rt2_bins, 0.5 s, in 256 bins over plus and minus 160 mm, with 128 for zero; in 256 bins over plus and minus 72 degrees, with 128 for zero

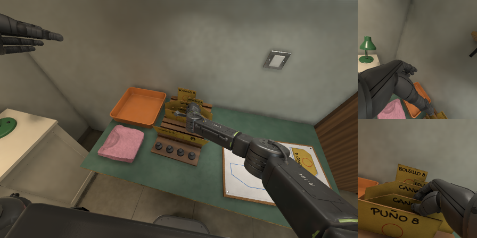R 665 44 956, 43 36 -83, 88 -35 31, 0, tips 12 33 104, 20 43 105, 5 44 105, -9 34 54, -18 33 49. L 403 327 1435, 77 -45 -46, -45 -89 11, 81, tips 13 10 103, 18 -89 104, 3 -89 105, -11 -90 102, -24 -88 86. Base. Camera 128 13 1559, 61 9 -79, 15 -99 0

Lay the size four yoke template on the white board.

0 127 128 137 128 128 128 255 128 129 128 128 127 128 128 127 128 128 128 126 128 128 125 128 128 128 128 128 128 0 128 128 128 128 128 128 128 128 128 128 128 128 128 128 128 128 128 128
